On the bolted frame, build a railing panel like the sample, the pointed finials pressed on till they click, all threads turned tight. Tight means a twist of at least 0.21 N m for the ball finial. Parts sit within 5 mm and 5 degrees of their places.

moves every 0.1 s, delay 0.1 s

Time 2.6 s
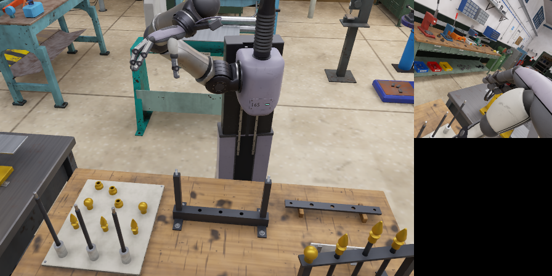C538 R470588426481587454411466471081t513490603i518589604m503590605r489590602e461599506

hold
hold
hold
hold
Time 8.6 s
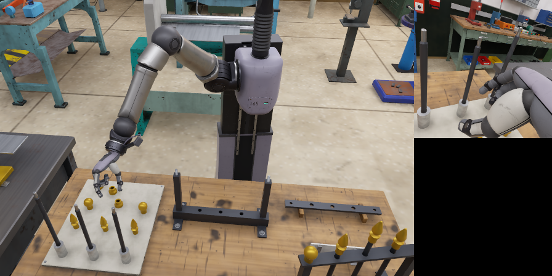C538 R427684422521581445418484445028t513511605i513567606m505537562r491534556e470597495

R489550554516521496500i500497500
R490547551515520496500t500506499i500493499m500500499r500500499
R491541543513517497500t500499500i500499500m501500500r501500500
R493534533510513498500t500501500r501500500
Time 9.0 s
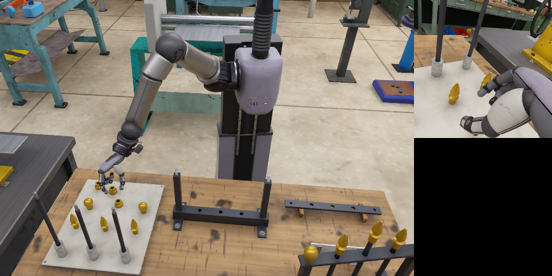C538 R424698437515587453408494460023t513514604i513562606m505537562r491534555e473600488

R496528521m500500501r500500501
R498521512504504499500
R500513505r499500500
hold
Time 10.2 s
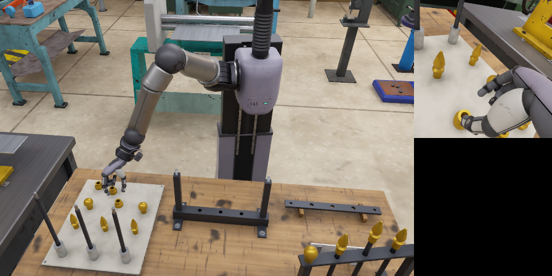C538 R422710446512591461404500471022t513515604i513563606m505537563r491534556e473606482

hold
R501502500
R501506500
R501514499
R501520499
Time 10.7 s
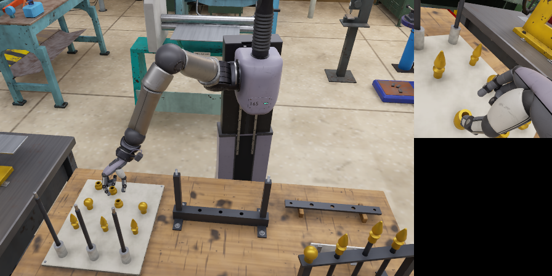C538 R422710446512591461404500471022t513515604i513563606m505537563r491534556e473606482

R502525499e497524486
R501526499
R501521500
R501514500
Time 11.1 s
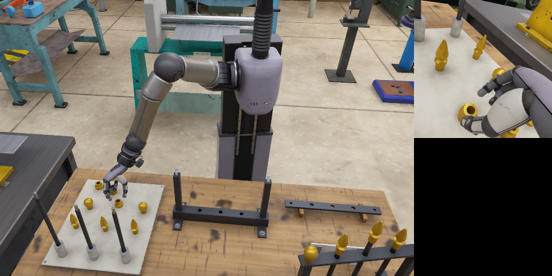C538 R422717445512591461404500471022t513515604i513563606m505537563r491534556e472612479

R501507500
hold
hold
hold
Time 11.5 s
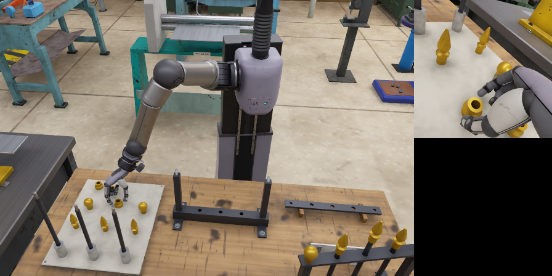C538 R422721445512591461404500471022t513515604i513563606m505537563r491534556e471616477

hold
Rt500505500i500494500
hold
Rt500505500i500494500
Rt500504500i500494500
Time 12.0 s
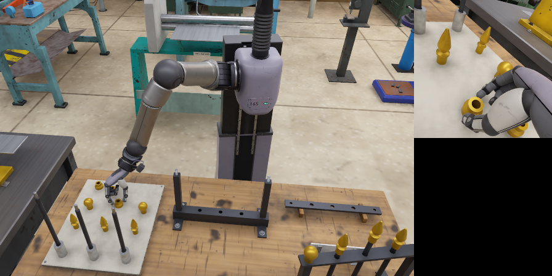C538 R422721445512591461404500471016t513519604i513558606m505537563r491534556e471616477

Rt500504500i500494500
Rt500504500i500494500
Rt499504500i500493500
Rt500502499i500495498
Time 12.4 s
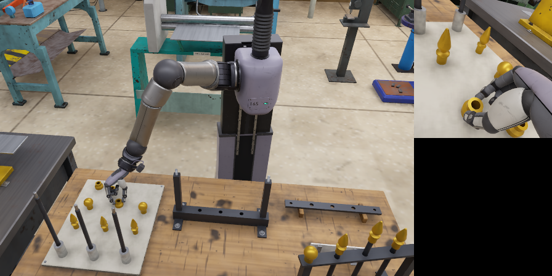C538 R422721445512591461404500471011t513522605i513554606m505537563r491534556e471616477

Rt500507498i501492497m500500498r500500498
Rt501512496i502489495m500500497
Rt501513497r500500497
Ri502489497m500500497
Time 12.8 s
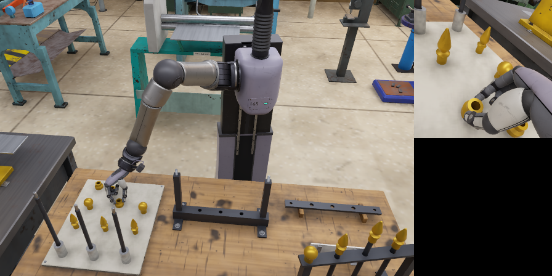C538 R422721445512591461404500471009t513522604i513551605m505537561r491534554e471616477

Rm500500497r500500498
Rr500500498
Rm500500497r500500498
hold
Rm500500497r500501498
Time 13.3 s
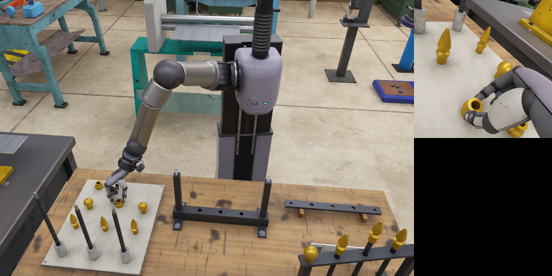C538 R422721445512591461404500471009t513523604i513552606m505537557r491534551e471616477

Re494499505
Re485496514
Rm500501498r500501498e477494523
Re472494529
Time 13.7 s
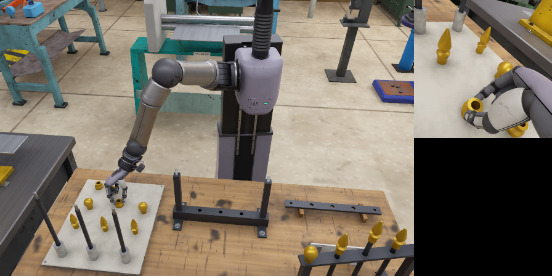C538 R422721445512591461404500471009t513523604i513552606m505537554r491535549e470615478

R501499501e471496532
Re472498533
R502495500
R503488499
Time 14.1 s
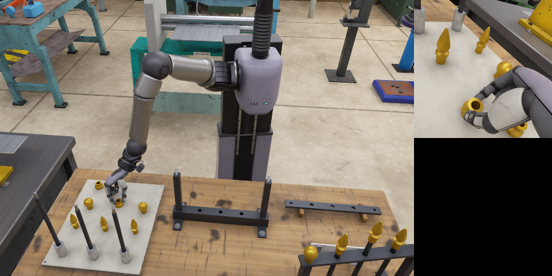C538 R422721445512591461404500471010t513523604i513552606m505538553r491536548e462614487

R509480495500497500500
R517473490500493500500
R527466482500489500500
R537460475500486500500
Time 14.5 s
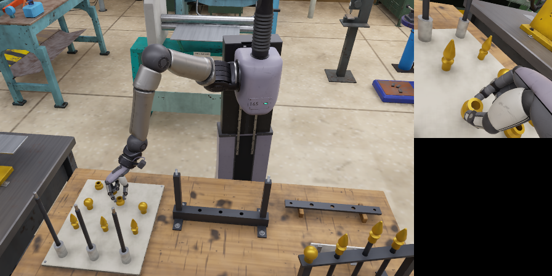C538 R425715443514591461405500467010t513523604i513552606m505538553r491536548e461610491

R545456470500484500500
R550455467500484501500
R553456467500484501500
R555458467500485500500
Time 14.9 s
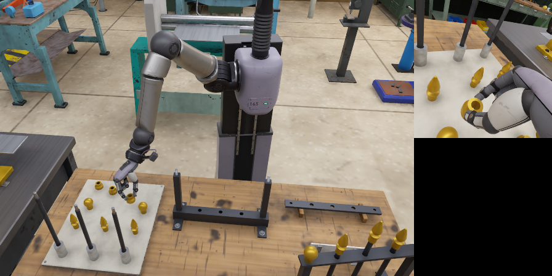C538 R438702434519591464412500453010t513523604i513552606m505538553r491536548e469600493

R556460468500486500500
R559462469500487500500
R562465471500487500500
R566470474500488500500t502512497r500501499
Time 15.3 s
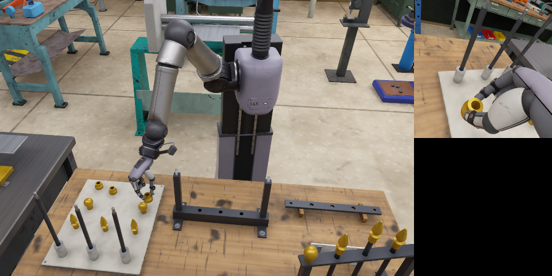C538 R453692425524591467419500441010t513523604i513552606m505538553r491536548e480592493

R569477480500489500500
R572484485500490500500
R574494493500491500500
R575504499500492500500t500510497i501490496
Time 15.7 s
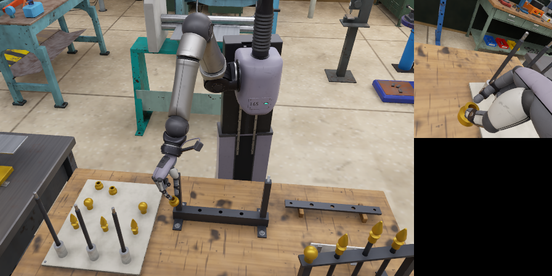C538 R477683417528591470428499431000t514529603i514545604m505538553r491537547e493587492

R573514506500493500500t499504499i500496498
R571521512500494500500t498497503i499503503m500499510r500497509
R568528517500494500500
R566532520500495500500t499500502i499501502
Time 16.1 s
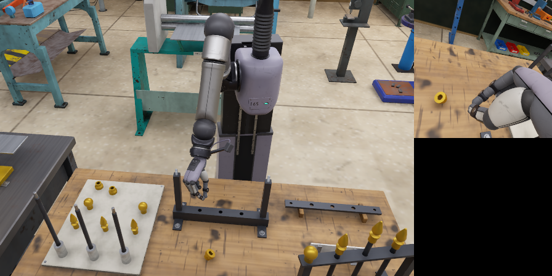C538 R499687418530591472433499426000t513531604i514544605m505537557r491534550e509586489

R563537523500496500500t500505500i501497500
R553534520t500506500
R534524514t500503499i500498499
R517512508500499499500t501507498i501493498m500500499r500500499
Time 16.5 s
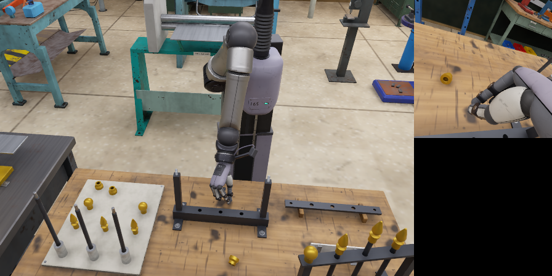C538 R518698424530591473436499423000t513533605i514544606m505537563r491534556e525591485

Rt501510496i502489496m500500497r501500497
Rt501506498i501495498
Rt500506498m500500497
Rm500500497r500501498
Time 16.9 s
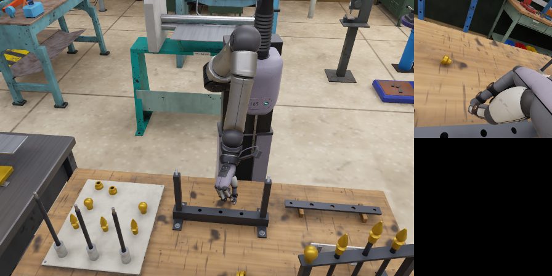C538 R521700426532591474437500423000t513534604i515542605m505537560r492534553e528593484

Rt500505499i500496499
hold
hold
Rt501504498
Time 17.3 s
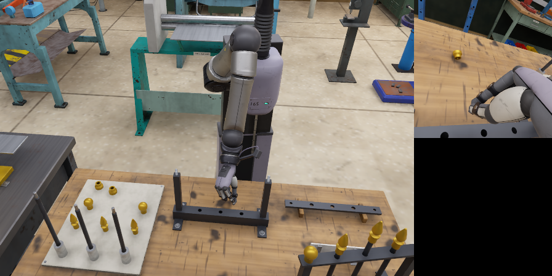C538 R521700426532591474437500423000t512534605i514543606m505537558r492535551e528593484

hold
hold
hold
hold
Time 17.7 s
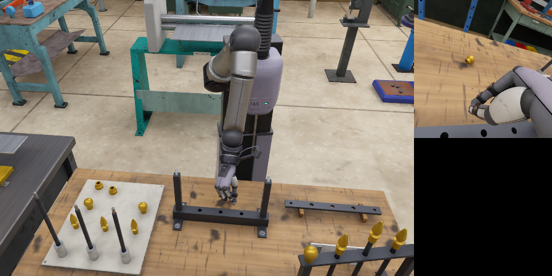C538 R521700426532591474437500423000t512534604i514542605m505537558r492535551e528593484

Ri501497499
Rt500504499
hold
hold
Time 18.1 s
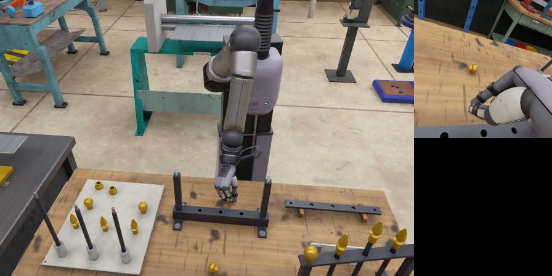C538 R521700426532591474437500423000t512534604i515543605m505537558r492535551e528593484

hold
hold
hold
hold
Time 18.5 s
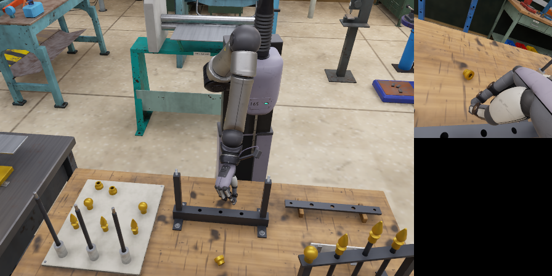C538 R521700426532591474437500423000t512534604i515543605m505537558r492535551e528593484

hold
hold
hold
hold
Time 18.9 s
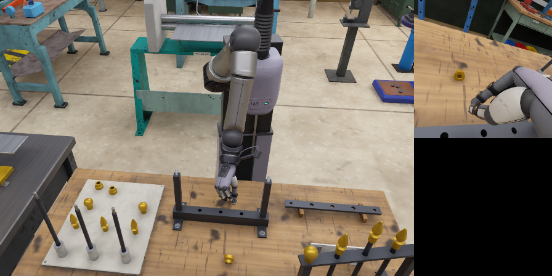C538 R521700426532591474437500423000t512534604i515543605m505537558r492535551e528593484

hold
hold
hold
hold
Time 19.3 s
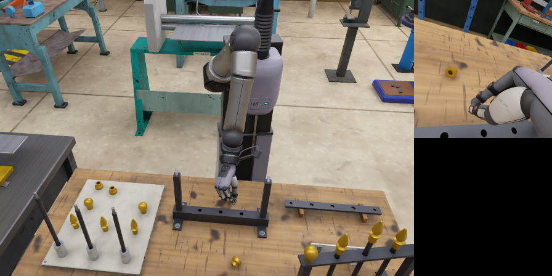C538 R521700426532591474437500423000t512534604i515543605m505537558r492535551e528593484

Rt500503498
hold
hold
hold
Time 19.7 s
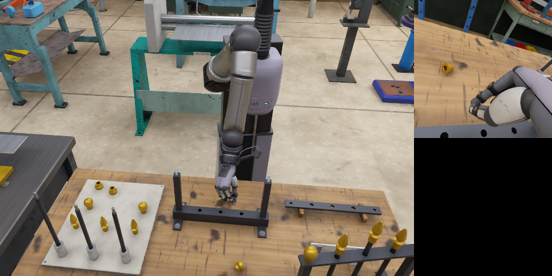C538 R521700426532591474437500423000t512534604i515543605m505537558r492535551e528593484

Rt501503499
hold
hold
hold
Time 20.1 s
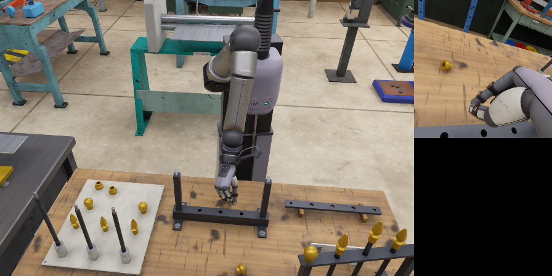C538 R521700426532591474437500423000t512533603i515543605m505537558r492535551e528593484

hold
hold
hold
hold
